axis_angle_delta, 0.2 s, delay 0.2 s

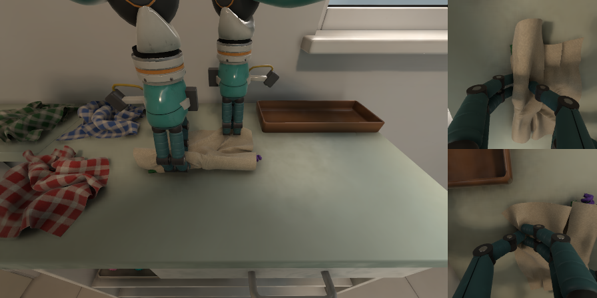R 518 -18 821, 1 0 -100, -100 1 -1, 0, tips 0 -4 141, 12 6 144, -12 7 144. L 418 80 825, -1 0 -100, 100 -1 -1, 19, tips 0 18 145, 12 -18 147, -12 -18 146. Base. Head 0 42. Camera 192 0 1049, 74 0 -67, 0 -100 0

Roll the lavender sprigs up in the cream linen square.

right position: 0.0 0.0 0.0; thumb: 0.0 1.6 -0.9; index: 0.0 -1.3 -0.7; middle: 0.0 -1.5 -0.7
left position: -0.1 0.0 -0.2; rotation: 0.35 0.86 -0.37 0.2; gripper: 3.1; thumb: 0.0 0.7 0.0; index: 0.0 -0.5 0.0; middle: 0.0 -0.5 0.1
